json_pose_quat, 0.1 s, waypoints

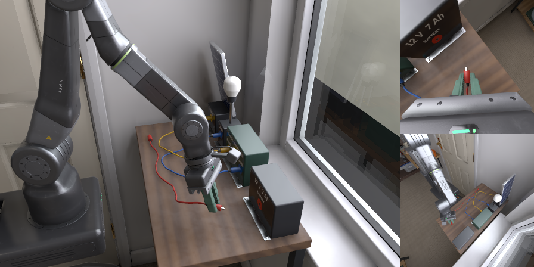R 447 -201 873, 20 -15 -97, -60 -80 0, 13. Camera 233 -812 1464, 24 82 -51, 96 -29 -1
{"arm": {"position": [0.447, -0.201, 0.873], "rotation": [0.042, 0.941, -0.313, 0.122], "gripper": 0.013}}

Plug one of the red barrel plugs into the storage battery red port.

{"arm": {"position": [0.463, -0.201, 0.873], "rotation": [0.031, 0.965, -0.230, 0.124], "gripper": 0.000}}
